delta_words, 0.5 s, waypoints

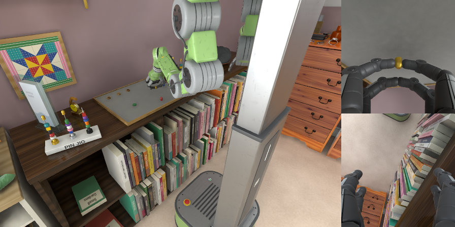R 470 464 1227, 0 100 0, -93 0 37, 126, tips 18 -74 147, 18 74 147, -18 74 147, -18 -74 147. L -117 497 1069, -23 88 41, -87 0 -49, 8, tips 18 12 130, 18 -12 130, -18 -5 130, -18 6 130. Base. Camera 549, -2 55 83, 100 3 0

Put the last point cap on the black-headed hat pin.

R right 0 tipaway 0 L left 131 up 57 near 141 close 8t500496498i500506497m500506497r500494496 B500500500
